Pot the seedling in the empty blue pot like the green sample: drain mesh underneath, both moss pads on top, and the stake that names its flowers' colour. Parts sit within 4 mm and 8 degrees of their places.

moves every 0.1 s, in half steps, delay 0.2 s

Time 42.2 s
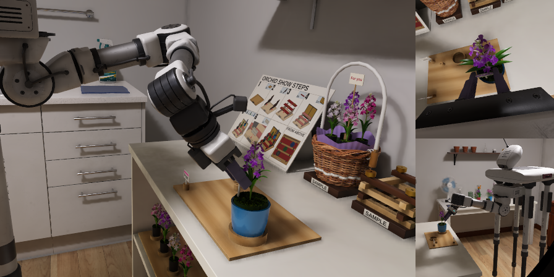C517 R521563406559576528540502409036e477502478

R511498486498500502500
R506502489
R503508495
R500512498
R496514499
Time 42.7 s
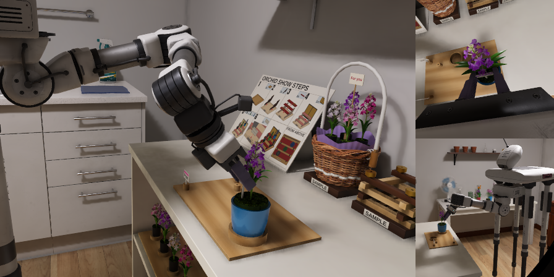C517 R523563404559576526541500409036e478502476

R494512499
R496510499
R500508500
R502508500
R502508500
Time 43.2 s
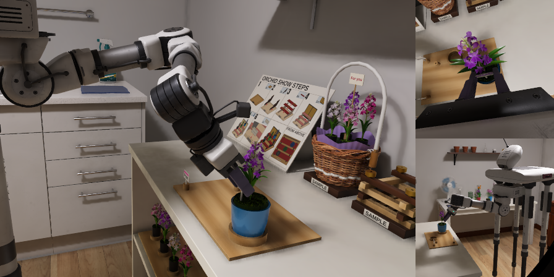C517 R522566403559576526540500409036e479504476

R502506500
R502504500500500500503
hold
R500502500500500500512
hold
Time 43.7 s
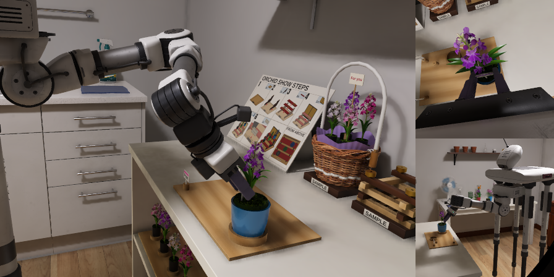C517 R523568403559576526541500409036e479505476

hold
hold
R489484496
R476464489500500502500
R461432482497500505500
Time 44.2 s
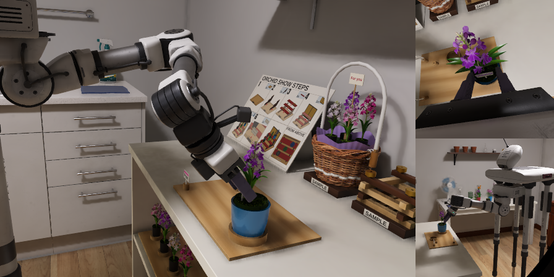C517 R523568403559576527541501409048e479505476

R453410478496500511532
R455406480495500513500
R461418484495500513500
R472440488496500509500
R481460492496500507500
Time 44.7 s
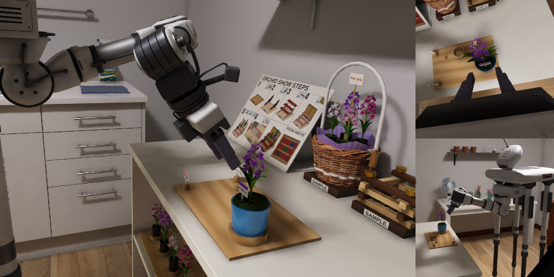C517 R512549399553581524540500408048e477497475

R493480494
R498492498
hold
hold
hold
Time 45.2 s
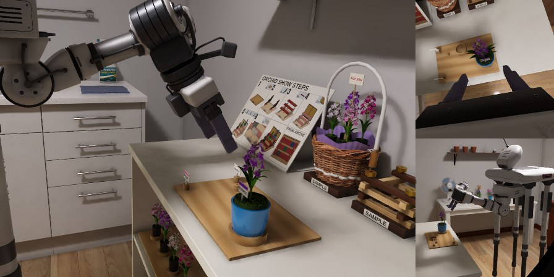C517 R509541397549584522540500408080e476493474

hold
hold
hold
hold
hold
